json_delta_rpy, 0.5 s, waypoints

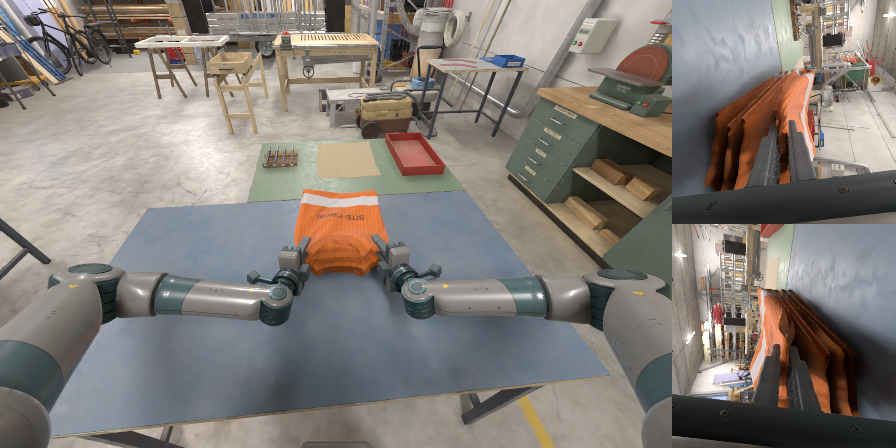R 685 -124 884, 93 25 -25, -26 -2 -97, 10. L 675 92 884, 95 -17 -25, 26 1 97, 10. Base. Head 0 43. Camera 139 0 1469, 73 0 -68, 0 -100 0

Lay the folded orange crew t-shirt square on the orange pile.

{"right": {"position": {"x": -2.4, "y": -0.3, "z": -5.6}, "rotation": {"roll": 0.0, "pitch": -0.5, "yaw": 0.1}, "grip": 0.19}, "left": {"position": {"x": -2.5, "y": -0.7, "z": -6.0}, "rotation": {"roll": -0.2, "pitch": -0.4, "yaw": 0.2}, "grip": 0.20}, "base": {"forward": 0.5, "left": -0.6, "turn_left": 0.0}, "head": {"pan": 0.0, "tilt": 0.1}}
